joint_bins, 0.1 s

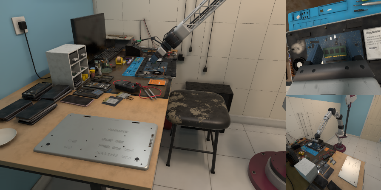R joints -36 25 31 81 -100 -7 -88, 843 635 65, 46 49 -74, 73 -68 0, 66. Camera -200 1407 453, 74 -49 -46, -55 -84 0

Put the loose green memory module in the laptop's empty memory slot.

128 127 130 127 129 128 127 154
